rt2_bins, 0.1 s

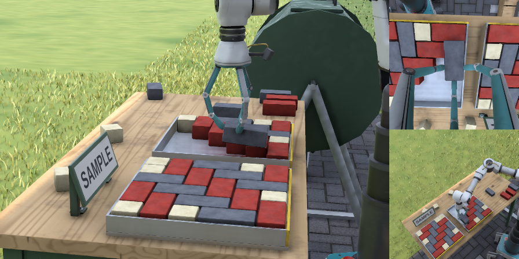R 526 168 104, -4 1 -100, 75 67 -2, 47, tips 0 -33 198, 28 17 199, -20 12 198. Base. Camera 904 1600 518, -19 -94 -28, -98 19 2

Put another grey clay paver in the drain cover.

0 128 129 127 128 128 127 209 128 128 128 128 128 128 127 129 129 128 128 128
